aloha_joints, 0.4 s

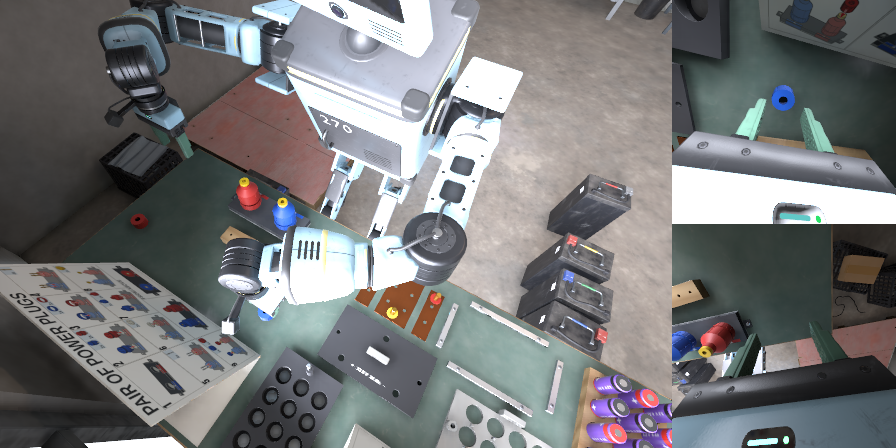R joints 127 77 -89 126 100 -100 50, 377 -358 174, -1 0 -100, 0 -100 0, 70. L joints 114 12 -95 73 -90 84 -119, 565 35 59, 0 -1 -100, -1 -100 1, 49. Torso joints 422. Base. Camera 686 270 754, -47 -25 -85, -51 86 3
[1.982, 0.207, -1.649, 1.274, -1.568, 1.474, -2.080, 0.45, 2.224, 1.344, -1.545, 2.200, 1.753, -1.739, 0.870, 0.63, 0.422, 0.000, 0.000, 0.000]

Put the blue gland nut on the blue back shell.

[1.930, 0.197, -1.673, 1.250, -1.604, 1.427, -2.088, 0.45, 2.224, 1.344, -1.545, 2.201, 1.753, -1.739, 0.870, 0.63, 0.422, 0.000, 0.000, 0.000]
